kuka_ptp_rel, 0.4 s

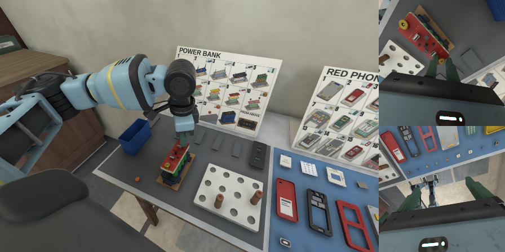R joints 137 70 -79 127 -69 107 -119, 371 -313 228, 0 0 -100, 0 -100 0, 110. L joints 113 46 -78 110 87 -99 -168, 484 213 96, 0 1 -100, 78 62 1, 21. Torso joints 360. Base. Head 28 43. Camera 203 39 465, 64 34 -68, 47 -88 0

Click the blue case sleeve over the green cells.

R: PTP_REL {A1 0.00, A2 -0.05, A3 -0.01, A4 -0.03, A5 -0.01, A6 0.00, A7 0.02}
L: PTP_REL {A1 1.68, A2 -0.18, A3 1.42, A4 -0.41, A5 1.99, A6 -2.10, A7 3.44}
L: GRIP(60.6)
